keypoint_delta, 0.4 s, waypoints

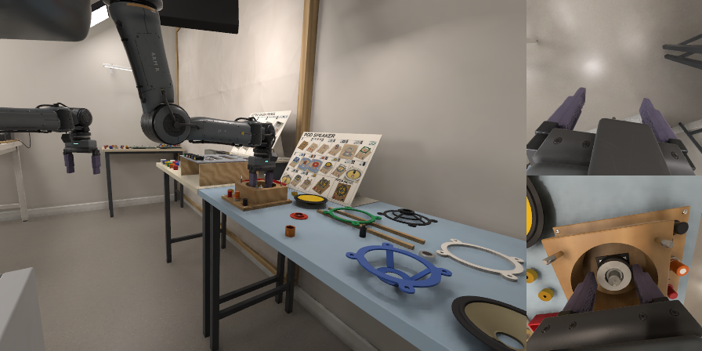R 0 210 877, 0 100 0, -80 0 -60, 61. L -713 181 946, 0 100 0, 100 0 -1, 94. Camera 1055, 1 18 98, 100 -4 0

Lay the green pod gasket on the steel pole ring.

R509456496500499501500499501 L500500500
